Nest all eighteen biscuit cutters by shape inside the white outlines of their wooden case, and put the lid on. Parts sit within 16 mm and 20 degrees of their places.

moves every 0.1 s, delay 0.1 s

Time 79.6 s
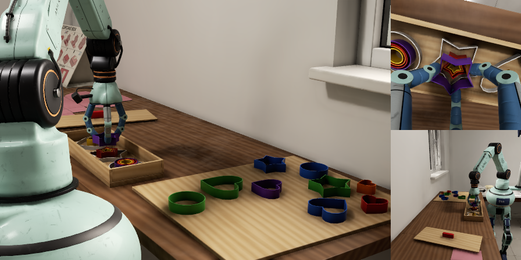C515 R436599614499600498476501597050t500465647i528516646m473516646e425480549

hold
hold
R500503502501501500500
R501507503501502501500
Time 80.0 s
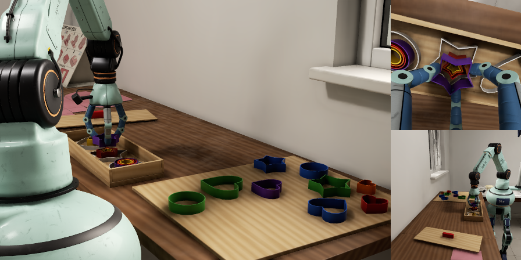C515 R436599614499600499477501597050t500465647i528516646m473516646e425481550

R501509502
R500509500
R500508499
R500507499
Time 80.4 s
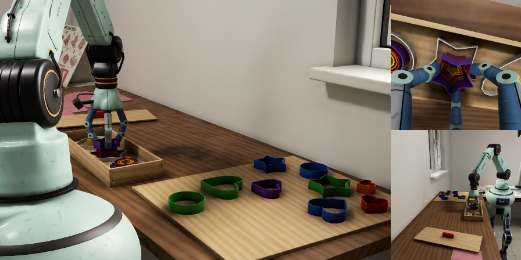C515 R436603615498600500478500598050t500465647i528516646m473516646e425483551

R500507500
R500507499
R500506498
R500505498t500506498i500497500m502495499
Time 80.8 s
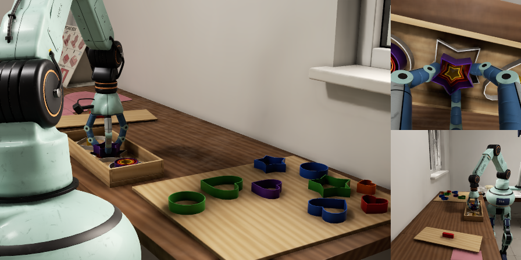C515 R436606614498600500478500598050t500465647i528516646m473516646e426484553

Rt500502500i500499500m501498500
R500502500t500499500i501501500m499501500
Rt500497500i503502500m497502500
Rt500496500i504502500m496502500
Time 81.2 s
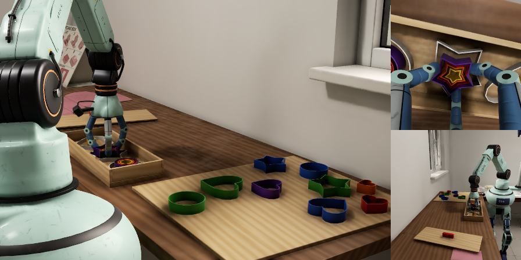C515 R436607614498600500478500598052t500463647i529516646m472517647e426485553

hold
Rt500499500i502501500m496502500
Rm497501500
Ri501501501
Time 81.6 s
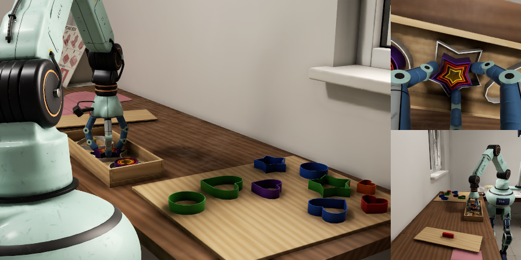C515 R436607614498600500478500598060t500460647i532518646m468519647e426485553

hold
hold
R500488500t500501499
R502477500
R513473498
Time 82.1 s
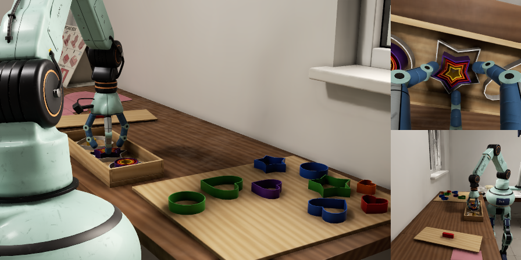C515 R436604614498600500478500598061t500461647i533519647m467519647e425484552

R526476495t500494500i505503500m495503500
R542482493499501500500t500491500i508505500m492504500
R553490491m493504500
R559496490
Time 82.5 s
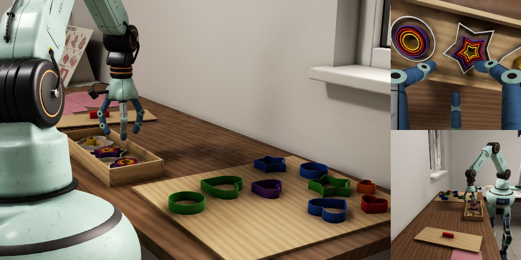C515 R450595611498600499479500598073t500455646i538522647m462522647e430479547

R560499489500500499500
R559500489
R560500490500501499500
R561501490
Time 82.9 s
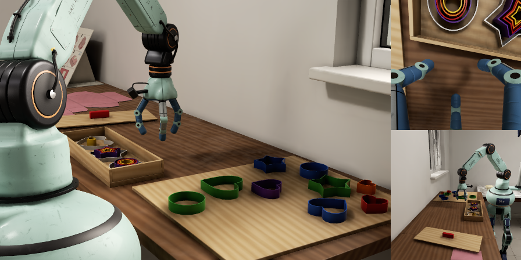C515 R477594607498600499479500598079t500453646i541524647m459524647e442480546

R560501490
R559501489
R559500489
R560500489501501499500
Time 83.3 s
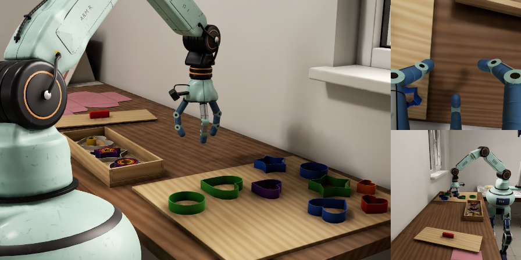C515 R503594602498600499480500598079t500453646i541524647m459524647e456486545

R560501490
R560501490
R559502490
R554507490
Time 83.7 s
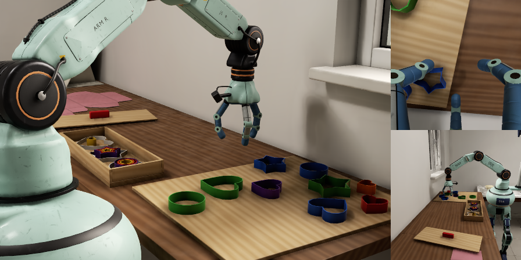C515 R530594598499600500480500598079t500453646i541524647m459524647e471495544

R546513492500501499500
R528517495
R512518498
R504511500
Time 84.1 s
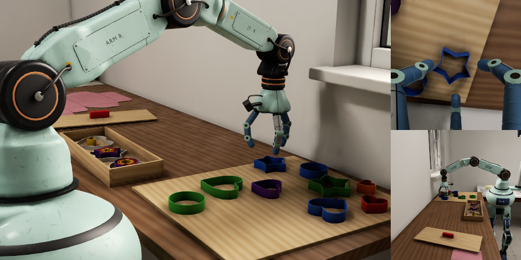C515 R546600595499600500481500598079t500453646i541524647m459524647e483509543

hold
R500500500500500499500
hold
R499500500
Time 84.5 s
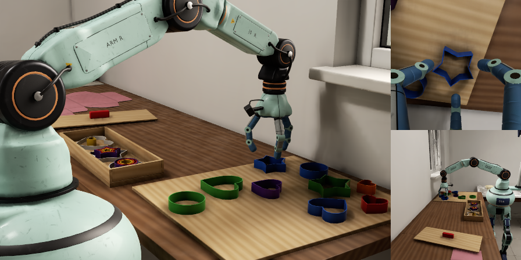C515 R547602595500600500481500598079t500453646i541524647m459524647e484511543

hold
R500501500
R500506501
R500512502
R500515501
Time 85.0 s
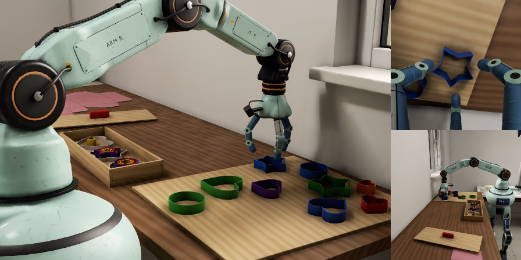C515 R547603595500600500481500598079t500453646i541524647m459524647e484512543

R500514500
R500511500
R500509500t500505500i496497500m504498500
R500505500
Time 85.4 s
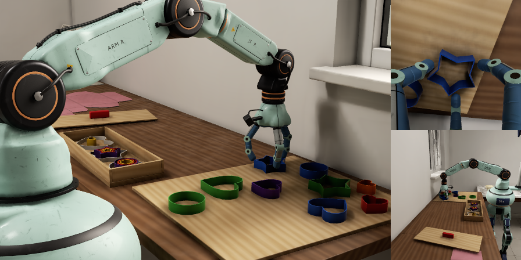C515 R547609595500600500481500598079t500453646i541524647m459524647e485515544

R500502500t500505500i496497500m504498500
Rt500505500i495498500m504497500
Rt500505500i495498500m504497500
Rt500505500i495497500m504497500
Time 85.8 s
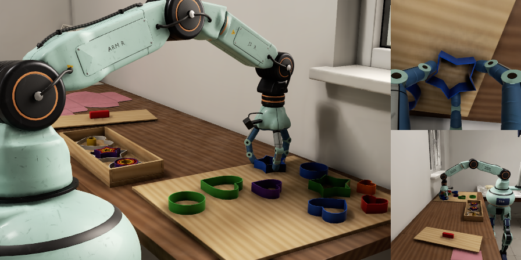C515 R547610595500600500481500598068t500459646i536521647m463521647e485516544

Rt500500501i499499500m501500500
R500498500t500503500i495497499m505497499
R500488500t500506499i492495498m508496498
R498477500500499500500t500506498i493495498m507496498
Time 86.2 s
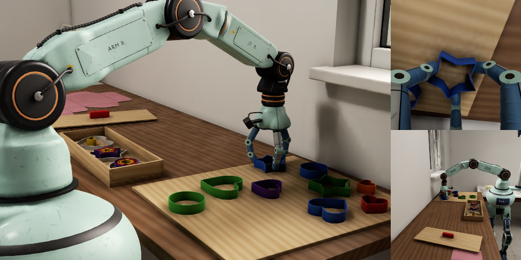C515 R547609595500600500481500598063t500460647i533520647m466520647e485515544

R488471502t500508498i493494498m506496499
R475471504i495494498m503495499
R460478507
R448486510
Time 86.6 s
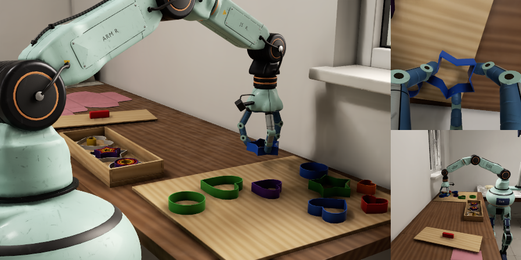C515 R539597597501600500481500598059t500460647i531520646m469519646e480505543

R442493510499499501500
R441497510i496493499
R440499510
R440500510
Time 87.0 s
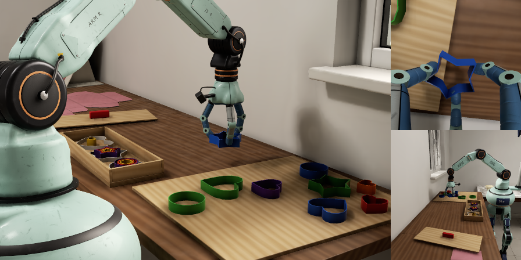C515 R514595601500600500480500598059t500460647i532520646m469518646e465491545

R439500510500499501500
R440499510
R441499510499499501500i496493499m501496500
R440500510
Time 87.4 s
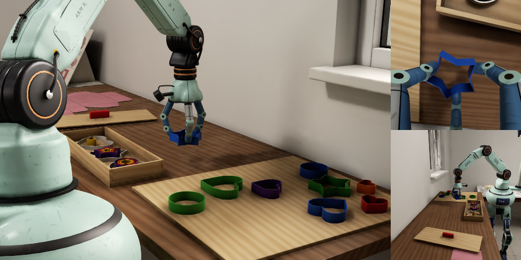C515 R487595605500600500479500598060t500460647i532519646m469519646e451483546

R439500510
R441500510
R440500510500499501500
R440500511
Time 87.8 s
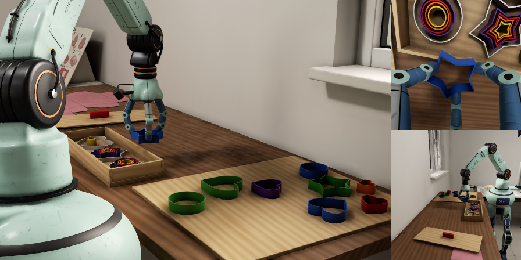C515 R460595610500600499478501598060t500460647i532519647m468519646e437480547

R446502510
R454505508500499500500
R470510505
R485513503
